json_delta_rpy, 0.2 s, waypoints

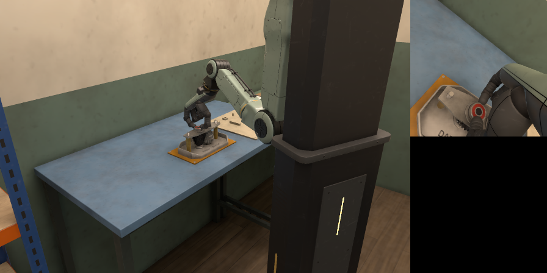R 491 70 82, -15 -6 -99, 91 39 -16, 14, tips 22 33 129, 24 78 130, 8 54 76, -13 52 67. Base. Camera -642 552 593, 83 -37 -40, -42 -91 -2

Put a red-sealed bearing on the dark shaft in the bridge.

{"arm": {"position": {"x": 0.3, "y": 0.1, "z": 0.5}, "grip": 0.00, "thumb": {"thumb_x": 0.0, "thumb_y": 2.0, "thumb_z": -0.5}, "index": {"index_x": 0.0, "index_y": -2.0, "index_z": -0.5}, "middle": {"middle_x": 0.0, "middle_y": -0.8, "middle_z": 0.7}, "ring": {"ring_x": 0.0, "ring_y": -0.3, "ring_z": 0.7}}, "base": {"forward": 0.1, "left": 0.0, "turn_left": 0.0}}
